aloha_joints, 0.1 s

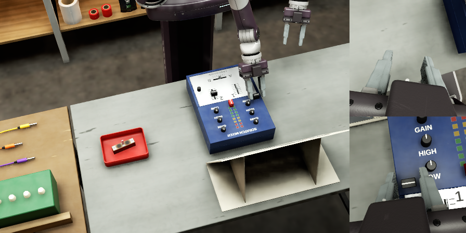R joints -43 51 11 97 73 -25 -35, 493 90 103, 59 0 -81, 0 -100 0, 36. L joints 44 20 27 136 -65 -36 -5, 333 287 159, 52 -24 -82, -42 -91 0, 47. Torso joints 821. Base. Camera 1487 -418 1492, -57 11 -81, 25 97 -4
[0.766, 0.353, 0.469, 2.371, -1.126, -0.630, -0.092, 0.50, -0.747, 0.897, 0.193, 1.692, 1.282, -0.433, -0.608, 0.38, 0.821, 0.000, 0.000, 0.000]

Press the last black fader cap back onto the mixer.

[0.768, 0.353, 0.469, 2.372, -1.127, -0.630, -0.093, 0.50, -0.744, 0.902, 0.193, 1.686, 1.276, -0.432, -0.605, 0.38, 0.821, 0.000, 0.000, 0.000]
